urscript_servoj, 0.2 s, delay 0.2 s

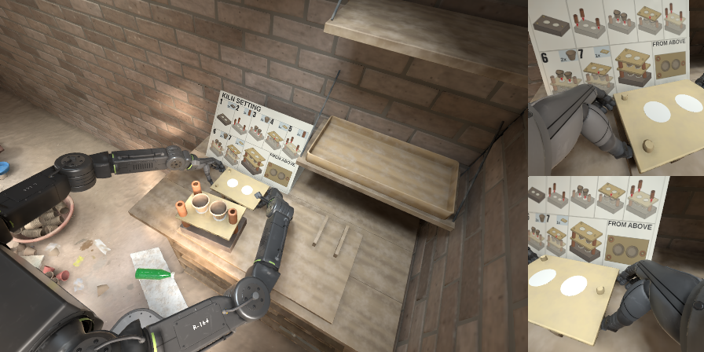R joints 62 33 -63 53 90 -39 20, 704 -196 49, 2 61 -79, 100 -7 -3, 68, tips 6 1 104, 13 82 104, 3 81 105, -11 78 102, -23 79 90. L joints 75 16 -92 51 82 -27 54, 707 13 50, 1 -61 -79, -100 -7 3, 71, tips 5 4 103, 13 -81 105, 3 -78 105, -11 -78 102, -23 -79 90. Torso joints 661. Base. Camera 171 -450 897, 58 28 -77, 49 -87 5
servoj([1.0843, 0.5783, -1.0988, 0.9172, 1.5766, -0.6852, 0.3466]) # right
rq_move(40) # right
set_thumb([0.006, 0.001, 0.104]) # right
set_index([0.013, 0.082, 0.104]) # right
set_middle([0.003, 0.081, 0.105]) # right
set_ring([-0.011, 0.078, 0.102]) # right
set_little([-0.023, 0.079, 0.090]) # right
servoj([1.3081, 0.2839, -1.6104, 0.8984, 1.4318, -0.4667, 0.9458]) # left
rq_move(32) # left
set_thumb([0.005, 0.004, 0.103]) # left
set_index([0.013, -0.081, 0.105]) # left
set_middle([0.003, -0.078, 0.105]) # left
set_ring([-0.011, -0.078, 0.102]) # left
set_little([-0.023, -0.079, 0.090]) # left
set_torso([0.661])
set_base([0.000, 0.000, 0.0000])

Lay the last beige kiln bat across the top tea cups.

servoj([1.0977, 0.5737, -1.1077, 0.9431, 1.5593, -0.6932, 0.3886]) # right
rq_move(88) # right
set_thumb([0.013, 0.004, 0.105]) # right
set_index([0.018, 0.078, 0.105]) # right
set_middle([0.004, 0.079, 0.105]) # right
servoj([1.3207, 0.2727, -1.6128, 0.9148, 1.4129, -0.4737, 0.9785]) # left
rq_move(81) # left
set_thumb([0.013, -0.001, 0.105]) # left
set_index([0.018, -0.078, 0.106]) # left
set_ring([-0.011, -0.078, 0.103]) # left
set_base([0.000, 0.000, 0.0001])
